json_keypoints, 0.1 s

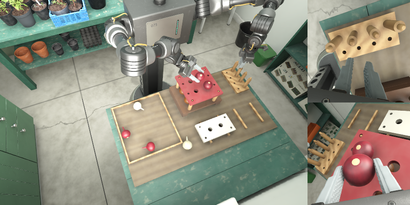R 418 98 235, 45 65 -62, 65 -71 -27, 51. L 391 421 169, -1 0 -100, 87 -50 -1, 19. Base. Camera 910 -359 1068, -45 17 -88, 36 93 0
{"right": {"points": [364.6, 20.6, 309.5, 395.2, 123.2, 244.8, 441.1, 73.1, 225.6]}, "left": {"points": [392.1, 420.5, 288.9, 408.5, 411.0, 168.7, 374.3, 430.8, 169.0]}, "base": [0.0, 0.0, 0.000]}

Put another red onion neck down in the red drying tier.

{"right": {"points": [342.5, 42.7, 301.1, 379.6, 143.6, 238.8, 426.6, 100.2, 229.9]}, "left": {"points": [391.8, 420.9, 288.9, 408.3, 411.3, 168.8, 374.0, 431.1, 169.0]}}
